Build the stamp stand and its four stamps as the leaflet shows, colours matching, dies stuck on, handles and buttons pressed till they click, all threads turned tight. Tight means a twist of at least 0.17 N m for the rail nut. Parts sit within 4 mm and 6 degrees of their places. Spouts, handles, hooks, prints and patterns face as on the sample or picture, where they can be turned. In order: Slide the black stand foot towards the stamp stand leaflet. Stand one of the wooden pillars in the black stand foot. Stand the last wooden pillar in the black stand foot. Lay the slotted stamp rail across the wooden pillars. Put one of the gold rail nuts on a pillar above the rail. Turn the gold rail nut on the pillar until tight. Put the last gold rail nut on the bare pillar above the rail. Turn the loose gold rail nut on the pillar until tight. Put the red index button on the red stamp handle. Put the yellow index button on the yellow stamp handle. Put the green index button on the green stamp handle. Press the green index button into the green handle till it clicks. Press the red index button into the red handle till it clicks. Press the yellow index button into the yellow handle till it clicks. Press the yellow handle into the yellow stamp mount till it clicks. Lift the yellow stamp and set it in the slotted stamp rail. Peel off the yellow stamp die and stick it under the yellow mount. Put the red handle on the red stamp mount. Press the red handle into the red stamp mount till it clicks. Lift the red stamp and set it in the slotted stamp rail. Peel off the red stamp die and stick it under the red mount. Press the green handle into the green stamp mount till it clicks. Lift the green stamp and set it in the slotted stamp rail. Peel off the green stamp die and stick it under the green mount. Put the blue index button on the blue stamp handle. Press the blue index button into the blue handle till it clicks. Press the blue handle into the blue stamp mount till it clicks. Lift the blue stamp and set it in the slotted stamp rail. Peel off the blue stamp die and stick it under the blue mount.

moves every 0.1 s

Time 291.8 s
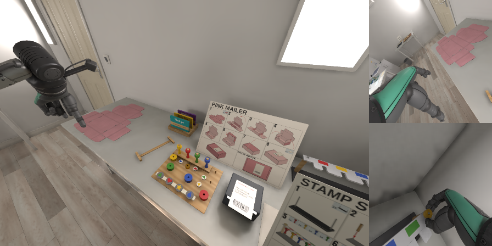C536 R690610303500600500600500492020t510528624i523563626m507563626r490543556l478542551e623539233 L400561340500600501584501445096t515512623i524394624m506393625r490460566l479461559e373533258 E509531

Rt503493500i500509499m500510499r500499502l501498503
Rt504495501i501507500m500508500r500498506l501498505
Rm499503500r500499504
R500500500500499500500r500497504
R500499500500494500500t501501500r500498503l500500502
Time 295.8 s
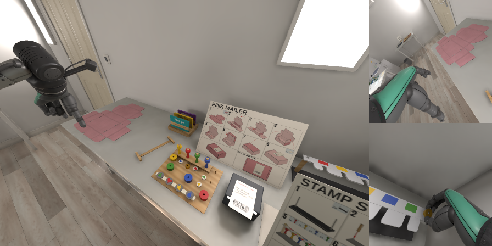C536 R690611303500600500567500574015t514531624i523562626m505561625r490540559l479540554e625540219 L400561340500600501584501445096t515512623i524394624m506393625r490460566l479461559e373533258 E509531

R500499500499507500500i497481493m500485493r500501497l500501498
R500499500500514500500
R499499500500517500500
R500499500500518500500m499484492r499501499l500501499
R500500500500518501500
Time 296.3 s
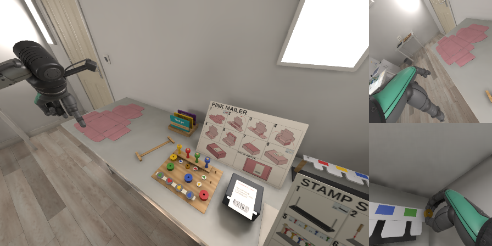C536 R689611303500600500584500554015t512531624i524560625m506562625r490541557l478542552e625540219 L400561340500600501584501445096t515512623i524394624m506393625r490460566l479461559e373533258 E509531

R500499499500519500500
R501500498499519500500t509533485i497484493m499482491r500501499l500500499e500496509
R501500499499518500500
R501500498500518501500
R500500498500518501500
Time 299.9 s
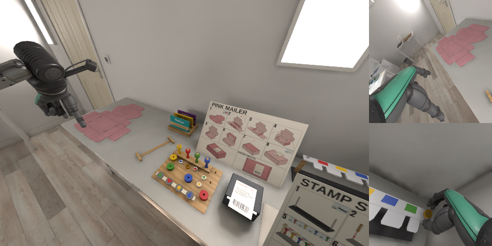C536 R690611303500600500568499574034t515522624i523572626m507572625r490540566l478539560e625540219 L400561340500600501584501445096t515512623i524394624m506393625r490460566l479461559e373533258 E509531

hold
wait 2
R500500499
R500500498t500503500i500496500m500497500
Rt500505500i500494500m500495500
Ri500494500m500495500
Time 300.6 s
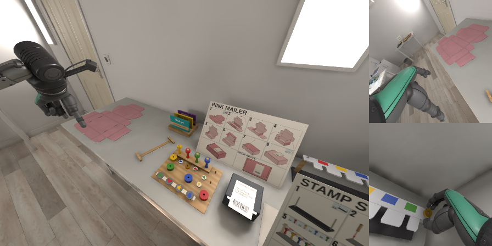C536 R690611303500600500568500574029t515525624i523568626m506569625r490540566l478539560e625540219 L400561340500600501584501445096t515512623i524394624m506393625r490460566l479461559e373533258 E509531

Rt500504500i500494500m500495500
Rt500504500i500494500m500495500
Rt500504500i500498500m500495500
Rt500504500i500499499m500495500
Rt500499500m500497500
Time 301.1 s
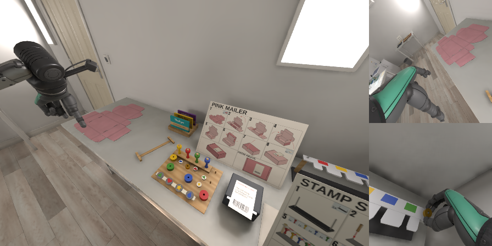C536 R690611303500600500568500574019t515529625i524564626m507562626r490540566l478539560e625540219 L400561340500600501584501445096t515512623i524394624m506393625r490460566l479461559e373533258 E509531

Rt501512496i499490497m499494497r500500499l501500499
Rt502525490i498484495m499489494r500500497l501500497
Rt504534485i497480493m499484492
Rr500500497l501500497
Rt504532486i497480493r500500497
Rl500500498
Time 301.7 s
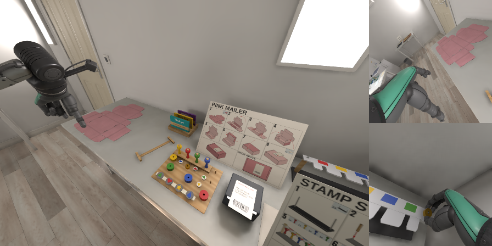C536 R690611303500600500568500574014t515532624i524563626m506560625r490540562l479539556e625540219 L400561340500600501584501445096t515512623i524394624m506393625r490460566l479461559e373533258 E509531

Rr500500497l500500498
R499499500500501500500
R499499500500507500500r500501497l500501498
R499499500500513501500
R499499500500517501500
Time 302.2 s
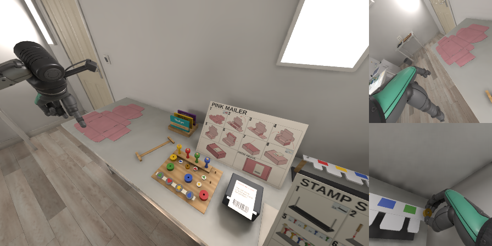C536 R690611303500600501576500564014t513532624i525561626m506560625r491541558l479540553e625540219 L400561340500600501584501445096t515512623i524394624m506393625r490460566l479461559e373533258 E509531

R499500501499518500500r499501499l500501499
R499500500499518500500
R500499500500518500500t510532485m499485492r500501499l500501499
R500499500500518500500
R500499500500518500500
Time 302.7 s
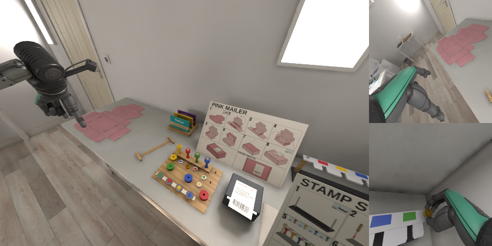C536 R690611303500600500593500537012t509533623i526560625m506561625r490542556l478541551e625540222 L400561340500600501584501445096t515512623i524394624m506393625r490460566l479461559e373533258 E509531

R500499500500518500500t513532486r499501499
R500500500500518501500
R500500500499518501500t517532486m500483492
R500500500499518500500
R500500501500518500500t519531485i494482492m499485492r500501500
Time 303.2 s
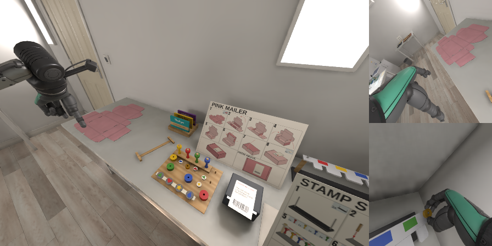C536 R690611303501600500600499506011t507534623i527559625m508560625r490542556l478542551e624540228 L400561340500600501584501445096t515512623i524394624m506393625r490460566l479461559e373533258 E509531

R499500501500517501500
R500500501500512501500t521532485
R500500501
Rt522532484
hold
Rt518525490i496485494m499489495
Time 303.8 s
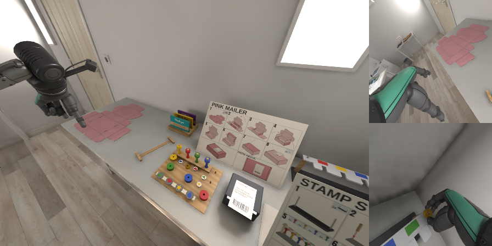C536 R690611303500600500600500493011t507533623i525560625m506560624r490543556l478542551e623541232 L400561340500600501584501445096t515512623i524394624m506393625r490460566l479461559e373533258 E509531

Rt507509498i498495498m500496498
Rt500499500i500501500m500501500
Rt500498500i500501500m501502500
Rt501498500i500502500m500502500
Rt502498500i500502500m500503500
Rt503495500i499506499m500506500r500499501l500499501
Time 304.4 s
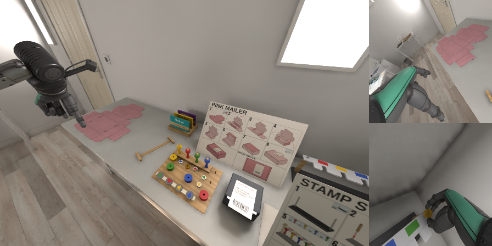C536 R690611303500600500600500492018t506530623i526563626m506563624r490543556l478542551e623541232 L400561340500600501584501445096t515512623i524394624m506393625r490460566l479461559e373533258 E509531

Rt507490501i499509500m500511501r500500503l500499504
Rt507492501m500508501r500498505l500499503
Rt505496501i499504500m500503500r500499503l501498503
R500500500500499500500t504499501i499501500r500497504l501498503
R500500500500494500500t503500501r500498504l501499503
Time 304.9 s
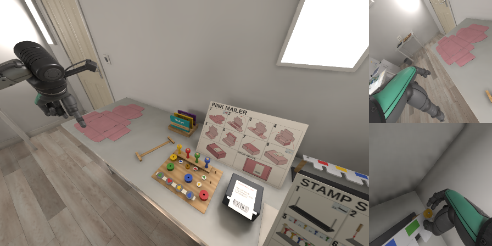C536 R690611303500600500600500493035t513522624i524572625m506572625r490541561l478539556e623541232 L400561340500600501584501445096t515512623i524394624m506393625r490460566l479461559e373533258 E509531

R500500500500486500500t503500501
R500500500500474500500t502500501r500500502l501500502
R500500499500463499500
R500500498500458499500t500499500r500501501l500500501
R500500498500458500500t499499500r500501501
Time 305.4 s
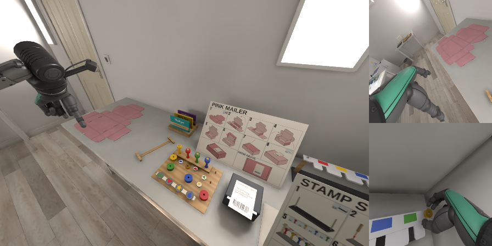C536 R690611303500600499591500541034t517522625i524572625m506571625r490540565l479538559e625540222 L400561340500600501584501445096t515512623i524394624m506393625r490460566l479461559e373533258 E509532

R501500499501465499500
R502499500501474499500t498499500
R501499500501485500500t499500500
R500499501501494500500
hold
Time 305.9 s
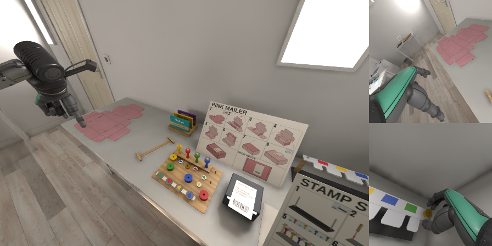C536 R690611303500600500567500574035t516522625i524572625m506571625r490540566l479539559e625540219 L400561340500600501584501445096t515512623i524394624m506393625r490460566l479461559e373533258 E509531

hold
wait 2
Rt499504500i500497500m501498501
Rt499506500i500495500m501496501
Rt500506499i500495500m500496500
Rt500506500i500495500m500494500
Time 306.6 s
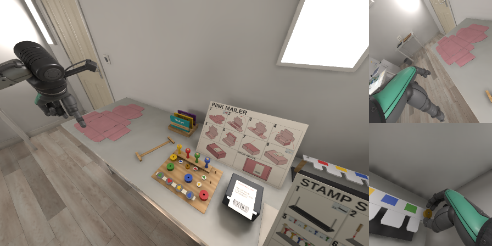C536 R690611303500600501567499574024t515528624i524567625m506567625r490540566l479539559e625541219 L400561340500600501584501445096t515512623i524394624m506393625r490460566l479461559e373533258 E509531

Rt500505500i500495500m500494500
Rt500501500i500495500m500495500
Rt500499500i500495500m500494500
Rt500508498i499497499m500496498
Rt502522493i498492497m499491496r500500498l500501498
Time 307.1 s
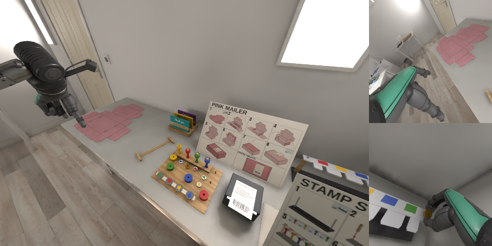C536 R690611303500600501568500574018t515529625i524562625m507562626r490540566l479539559e625540219 L400561340500600501584501445096t515512623i524394624m506393625r490460566l479461559e373533258 E509531

Rt504534486i498487495m499486493r500500497l501500497
Rt504536484i498484494m499485492r500500497l501501497
Rm499484492r500500497l501501497
Rr500500497
Rr500500497l500500498
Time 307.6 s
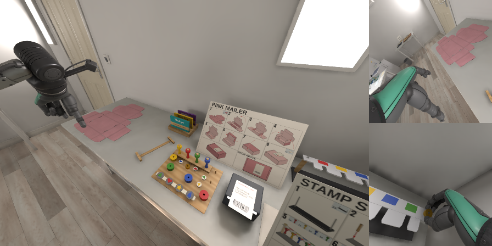C536 R690611303500600500567500574014t515532624i525561625m505561625r490540561l479540555e625541219 L400561340500600501584501445096t515512623i524394624m506393625r490460566l479461559e373533258 E509531

Rr500501497l500500498
R500499500500501500500
R500500500499507500500r500501498l500501498
R500500501499514501500
R500500501500517501500r500501498
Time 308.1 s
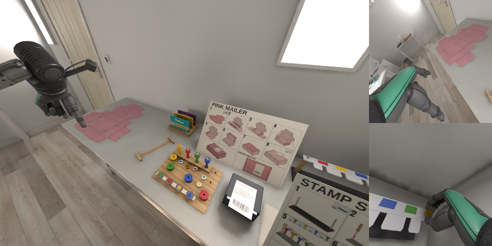C536 R689611303500600500577500564014t513532624i525560625m505561625r490541557l478541552e625540219 L400561340500600501584501445096t515512623i524394624m506393625r490460566l479461559e373533258 E509531

R500500501500518500500
R501500500500518500500t508534485i496485494l500501499
R501499500500518500500m500483492r499501499
R501499500500518500500
R501500499500518500500t513534485
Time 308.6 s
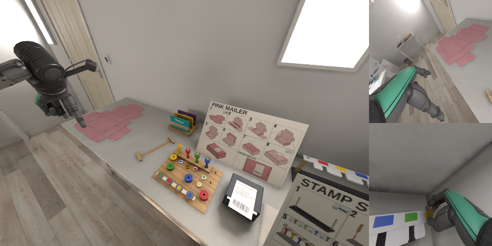C536 R689611304500600501593500537013t506533623i524558624m504562625r490543556l478542551e625541221 L400561340500600501584501445096t515512623i524394624m506393625r490460566l479461559e373533258 E509531

R502500499500519500500t516534485m501482491
R502500498499519500500
R501500499499519501500t518534484
R500500500500518501500
R500500500500518500500t519534484
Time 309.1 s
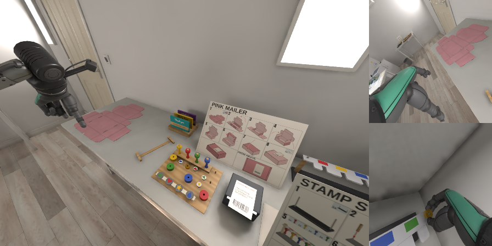C536 R690611303500600500600500506012t506533623i524559625m507561625r490543556l478542551e624541228 L400561340500600501584501445096t515512623i524394624m506393625r490460566l479461559e373533258 E509531

R500500500500517500500t521534484
R500500501500511500500t521534484i496484493
hold
Rt523534484
R499500501499501501500t524535483
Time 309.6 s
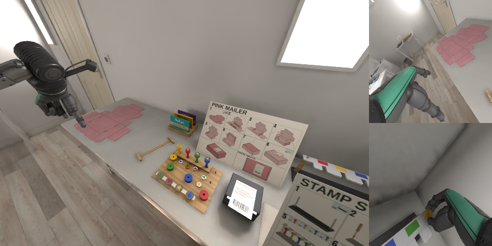C536 R690611303501600500600499494012t506533623i523560625m507561625r490543556l478542551e623542232 L400561340500600501584501445096t515512623i524394624m506393625r490460566l479461559e373533258 E509531

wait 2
Rt518527490i498487495m499487494
Rt507509498i499496498m499495498
Rt500499500i500501500m500501500
Rt500499500i499501500
Rt501498500i499502500m501502500
